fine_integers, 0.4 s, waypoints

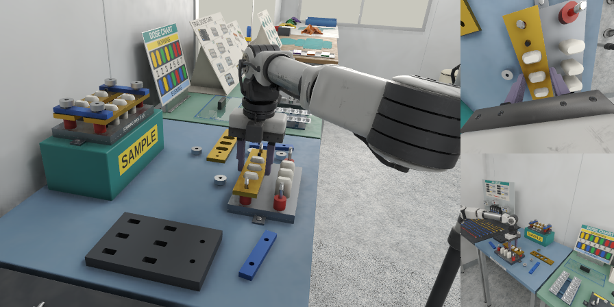R 646 -26 57, 0 -1 -100, -100 8 0, 48. Base. Camera 596 683 429, 13 -89 -44, -99 -16 4
64556,-2574,5675,21246,-23029,177,4783,0,0,0

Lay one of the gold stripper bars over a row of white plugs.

64561,-2569,5666,21237,-23099,39,6281,-60,-38,-2
